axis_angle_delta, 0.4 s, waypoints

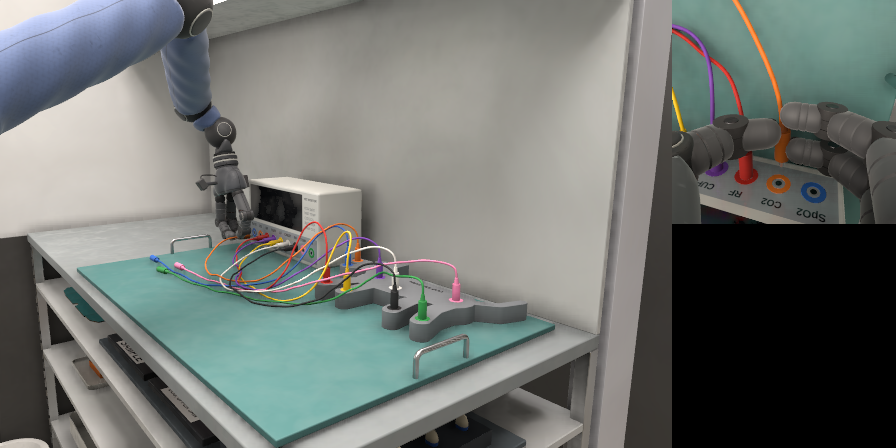R 865 6 936, -3 -25 -97, 25 94 -25, 1, tips 0 -14 159, 15 6 160, -15 13 161. Base. Camera -10 -1005 1230, 76 61 -19, 63 -78 0

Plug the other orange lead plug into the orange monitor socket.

position: 0.9 -0.3 -0.1; rotation: -0.06 -0.59 -0.80 1.2; gripper: 0.0; thumb: 0.0 1.5 -0.9; index: 0.0 -1.3 -0.8; middle: 0.0 -1.3 -0.7
base: 0.0 0.0 0.0
